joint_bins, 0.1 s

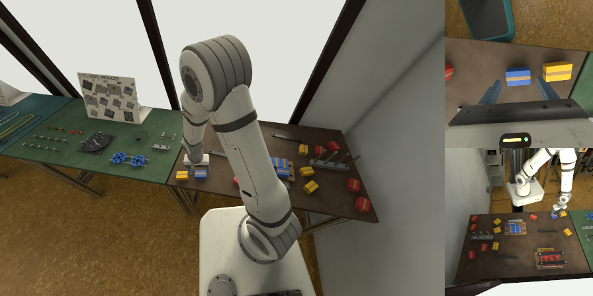R joints -36 29 130 0 20 41, 379 229 62, 0 0 -100, 8 100 0, 76. Torso joints 568. Base. Camera -2 143 741, 61 -5 -79, -9 -100 0

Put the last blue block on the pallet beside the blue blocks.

128 132 128 128 125 128 177 128 128 128 128
